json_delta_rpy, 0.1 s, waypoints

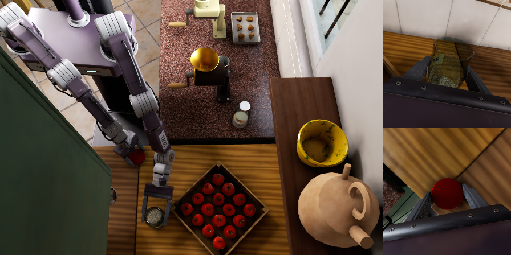R 396 256 18, 12 23 -97, 89 -46 0, 73. L 672 378 72, 94 -7 -35, -8 -100 0, 79. Camera 801 544 1403, -38 -4 -92, -9 100 0

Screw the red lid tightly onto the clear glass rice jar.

{"right": {"position": {"x": 0.4, "y": 0.7, "z": 0.3}, "rotation": {"roll": 0.2, "pitch": 0.3, "yaw": 0.4}, "grip": 0.57}, "left": {"position": {"x": -0.2, "y": 0.6, "z": -0.2}, "rotation": {"roll": -0.1, "pitch": -0.3, "yaw": 0.2}, "grip": 0.63}}
